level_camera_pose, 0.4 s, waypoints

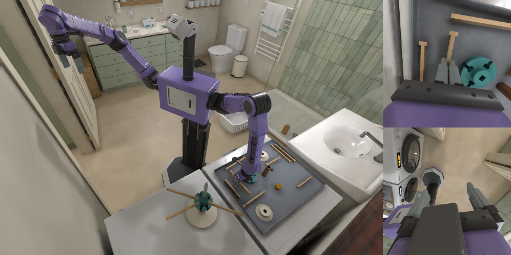R -544 441 832, 0 100 0, -88 0 48, 94. L 314 988 570, -11 98 18, 86 0 52, 7. Base. Camera 1022, 3 70 71, 100 -4 0
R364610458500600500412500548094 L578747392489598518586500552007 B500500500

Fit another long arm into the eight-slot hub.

L577716371491597524593500536000
